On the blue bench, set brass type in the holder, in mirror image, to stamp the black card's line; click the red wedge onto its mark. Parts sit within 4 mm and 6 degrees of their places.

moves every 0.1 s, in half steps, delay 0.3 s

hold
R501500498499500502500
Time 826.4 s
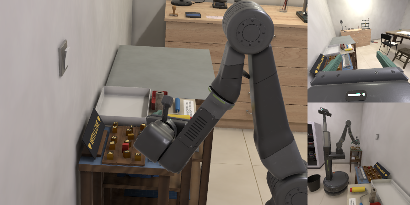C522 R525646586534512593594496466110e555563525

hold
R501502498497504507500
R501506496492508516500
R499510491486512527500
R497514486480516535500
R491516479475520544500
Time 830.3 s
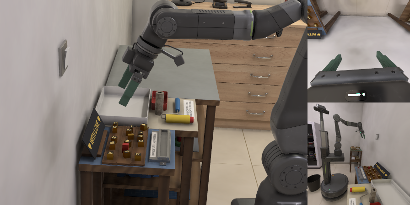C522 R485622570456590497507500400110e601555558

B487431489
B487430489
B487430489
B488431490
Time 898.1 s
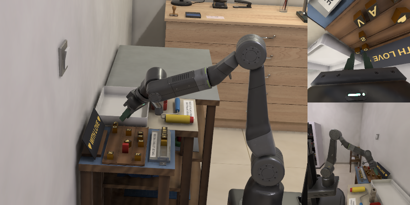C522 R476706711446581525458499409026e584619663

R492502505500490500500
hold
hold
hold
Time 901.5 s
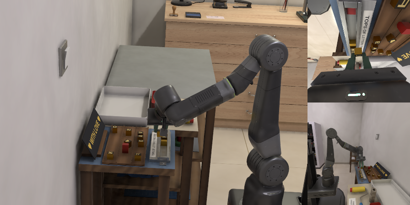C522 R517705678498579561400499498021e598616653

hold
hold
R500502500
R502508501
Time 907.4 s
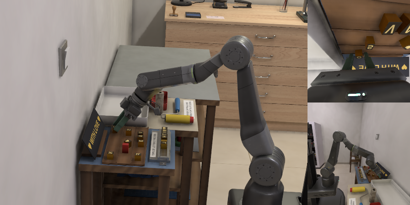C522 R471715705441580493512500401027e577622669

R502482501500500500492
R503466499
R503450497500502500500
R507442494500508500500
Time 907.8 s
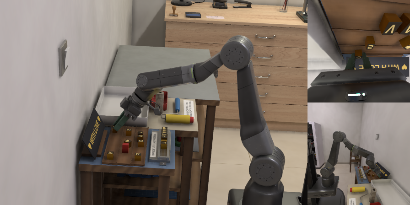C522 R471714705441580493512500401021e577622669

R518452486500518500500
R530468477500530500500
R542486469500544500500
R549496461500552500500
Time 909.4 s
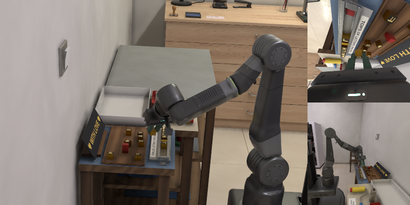C522 R511702674486580559403499478021e600616653

R515520489499516497500
R506512496498508499500
R502506501
hold
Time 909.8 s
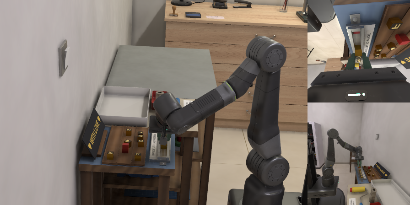C522 R518707668502580560400500503021e596616650

hold
hold
R501506498
R501514498
R501520498
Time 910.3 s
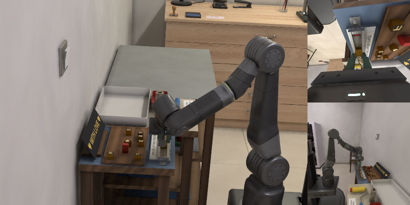C522 R519708668503580559400500504021e595616650

R502518501
R502516501
R501514503
R502510507
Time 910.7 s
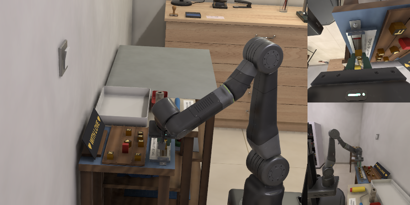C522 R519711668503580560400500504021e593617649

R501504515
R502502522
R502500524
R502500522
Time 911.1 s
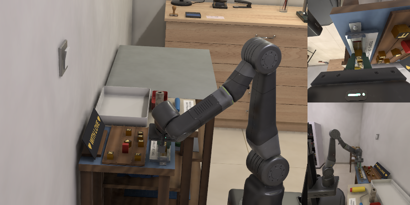C522 R519714669503580559400500504021e592617649

R503500516
R502498507
R501498503
hold
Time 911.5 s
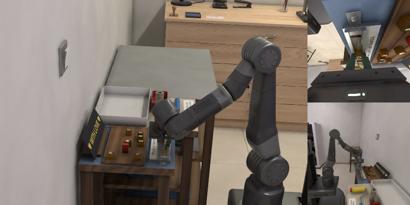C522 R519714674502580559400500504021e593617650

hold
hold
hold
R502500501500500500512
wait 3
R500496500
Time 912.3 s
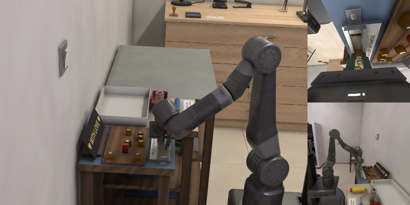C522 R519714674502580559400500504022e593617650

R500488500
R499476502
R499464504
R492458510
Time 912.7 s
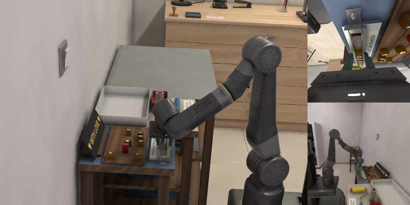C522 R519713674503580559400500504033e593617650

R474466524498498499500
R454480543496496500500
R434496561494496500500
R424506572494494500500
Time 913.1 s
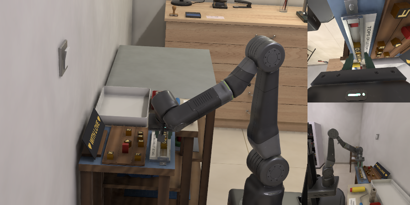C522 R516705676502581559400500504033e595616652

R430512568493494502500
R445512554495496502500
R466510532497498501500
R484506513
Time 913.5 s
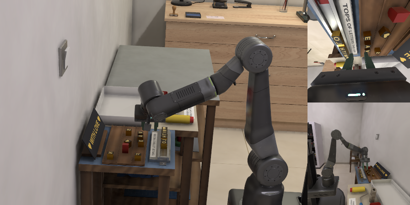C522 R501706690500584554400500500033e584619654

R496502505
hold
hold
R501498498
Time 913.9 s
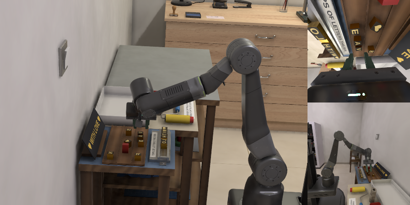C522 R496708695500585553400500499033e579620655

R501500498
R503508499
R503518499
R502526501
R500528500
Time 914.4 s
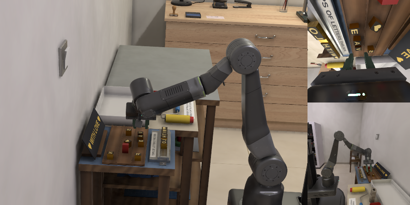C522 R496708695499584553400500499033e579620655

R500522500
R503516499500500500481
hold
hold
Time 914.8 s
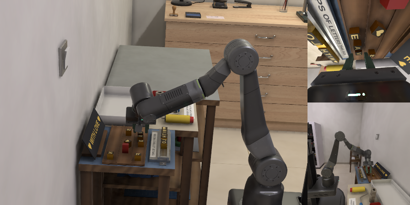C522 R496714695500584553400500499033e577621655

hold
hold
hold
R502496501500500500492
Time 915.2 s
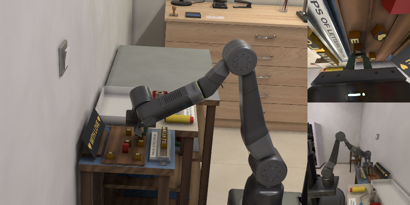C522 R496715695500585553400500499021e576621655

R502484501
R500468500
R503450497
R510442491
R522452476
R534470460500502500500
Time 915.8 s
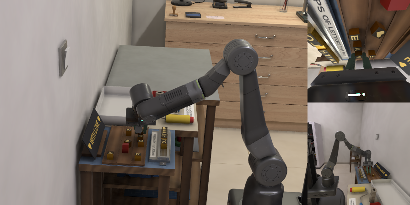C522 R496711695500585553400500499021e579620655

R554486437500504500500
R570498422500504500500
R573506419500504500500
R566514427498506499500
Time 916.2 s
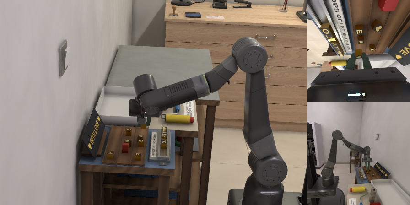C522 R502702688500585553400500500021e588618653

R548522446
R530524466
R515520484
R505512493
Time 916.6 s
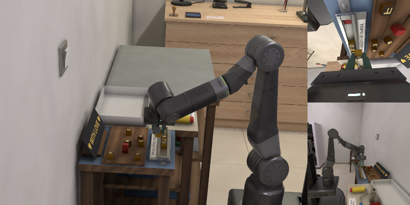C522 R516704672501584553400500503021e598616652

hold
hold
hold
hold
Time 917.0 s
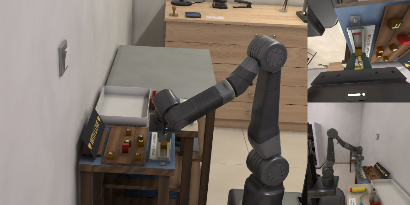C522 R519708669502585553400500504021e597616651

hold
R501500503
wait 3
R500506500
R500514500
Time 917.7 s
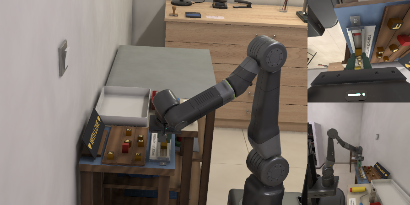C522 R519708669502585553400500504021e597616651

R500518500
R502518501
R502516501
R502514501
R502508501
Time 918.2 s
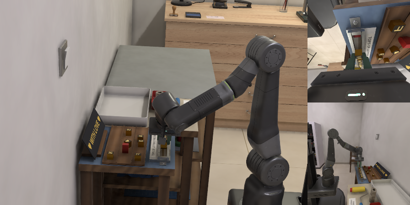C522 R518711669502585553400500504021e596616651

R501504503
R500502504
R500502504
R501500503
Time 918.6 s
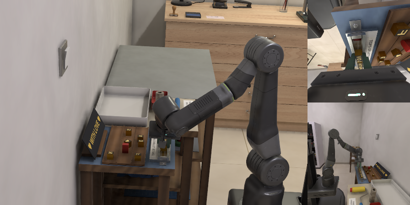C522 R519714669502585553400500504021e595617650

hold
hold
R500500500502500501512
hold
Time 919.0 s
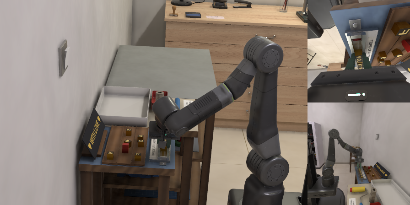C522 R519714670502585553400500504021e594617651

R502498501500500500500
hold
hold
hold
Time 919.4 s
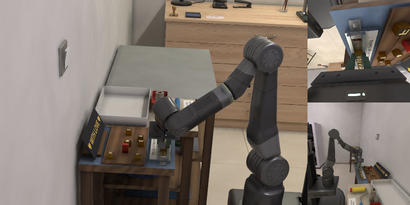C522 R519714670502584554400500504021e594617650

hold
hold
R500500500
hold
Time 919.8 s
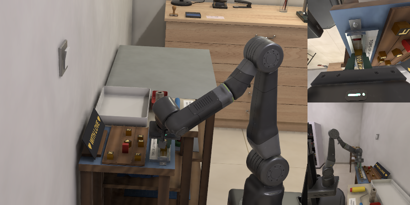C522 R519714670502585553400500504033e595617651

R500494500
R502484501
R499470502
R495458502
R484460509
R468472518500498500500
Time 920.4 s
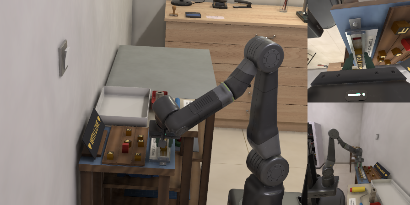C522 R519712670502585553400500504033e596616651

R447488527500494500500
R432502534498492499500
R429510535498492499500
R439512531500494500500
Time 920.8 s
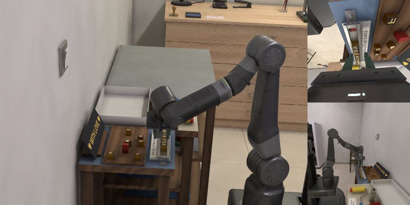C522 R513705672501585553400500502033e594617651

R458510521499496502500
R477508510
R492504505
R499500502
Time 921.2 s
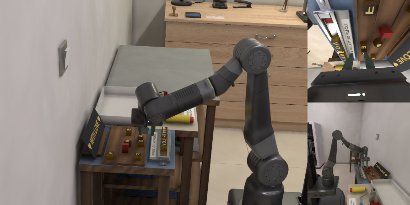C522 R499707679499585552400501498033e583619651

hold
hold
hold
hold
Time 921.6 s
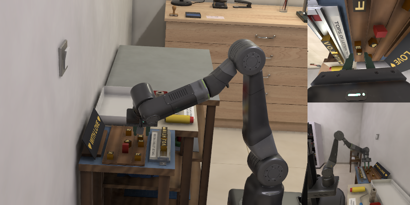C522 R497708680498585552400500497033e581620651

hold
R503500499
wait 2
R502498501
R502500501
R502508501
R502518501
R502526501
R500528500
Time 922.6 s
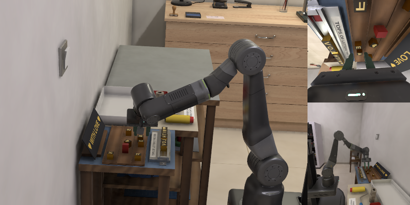C522 R498708680498585552400500497033e581620651

R500522500
R502514501500498500481
R502506501
hold
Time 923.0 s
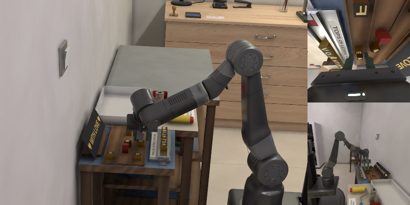C522 R497714680499585552400500497033e579621651

hold
hold
hold
R503496499500500500492
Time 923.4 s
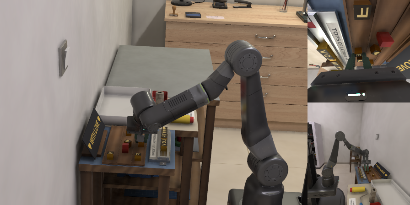C522 R497715680498585552400500496021e579621651

R503484499
R502468501
R502452501
R503442499500494500500
R503452497500482500500
R507470494502468501500
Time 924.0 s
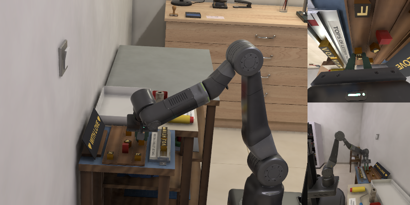C522 R498711680498585552400500496021e581620651

R510488491502450501500
R513494488500432500500
R516498487498420499500
R517498483498414499500
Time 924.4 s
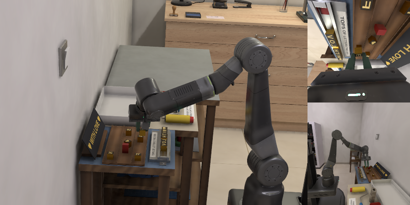C522 R498702679489585551402500479021e591617652

R518498481500412500500
R518500481500412500500
R517500483500416500500
R517498483500422500500
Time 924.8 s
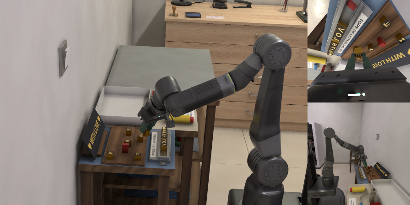C522 R501702676462586536431500427021e609615656

R517498483500424500500
R517500483501424498500
R519500484501424498500
R520500482500422500500
